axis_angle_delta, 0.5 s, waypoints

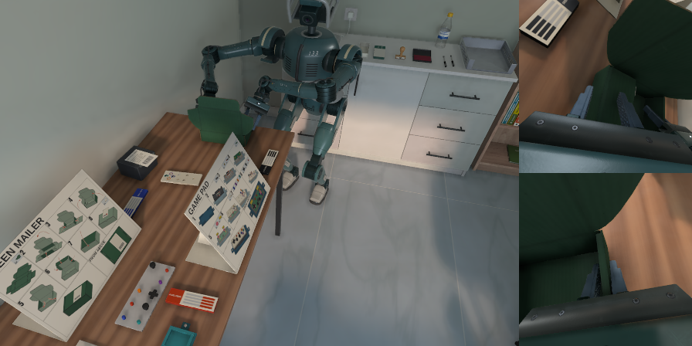R 585 -254 23, 60 23 -76, 37 -93 1, 17. L 496 -63 77, 72 -4 -69, 35 -85 41, 44. Base. Camera 1617 729 1048, -61 -40 -68, -54 84 -1

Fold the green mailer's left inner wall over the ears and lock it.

right position: 0.0 0.1 -1.7; rotation: 0.72 -0.69 0.08 1.3; gripper: 1.7
left position: 2.4 -0.4 -3.1; rotation: 0.94 0.31 -0.12 19.8; gripper: 3.0
base: 0.0 0.0 0.0
